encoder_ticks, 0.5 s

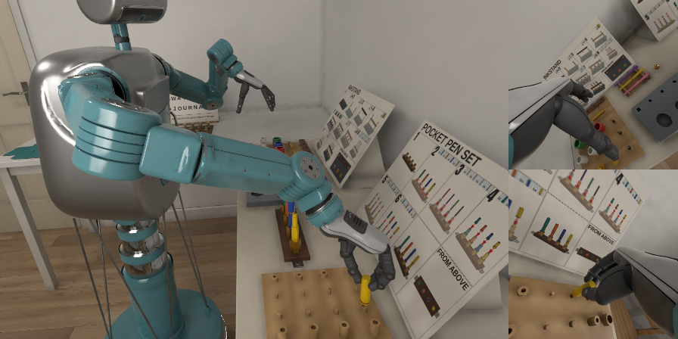R joints 102 66 -117 93 -136 49 -98, 571 -464 74, 7 -4 -100, 87 -49 8, 9, tips 16 35 124, 24 58 125, 7 59 125. L joints 51 48 -23 143 52 -115 56, 409 238 225, 0 0 -100, -100 0 0, 96, tips 15 12 123, 21 -106 124, 4 -106 125. Torso joints 288. Base. Camera 388 -909 492, 0 92 -40, 100 -3 -7
3203,2797,713,3101,503,2611,930,9,16,35,124,24,58,125,7,59,125,2627,2592,1783,3680,2640,743,2685,96,15,12,123,21,-106,124,4,-106,125,288,0,0,2048

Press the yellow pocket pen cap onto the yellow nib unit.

3320,2834,722,3283,539,2780,948,0,16,44,122,23,52,123,6,53,123,2626,2592,1783,3680,2639,744,2684,96,15,12,123,21,-106,124,4,-106,125,288,0,0,2048
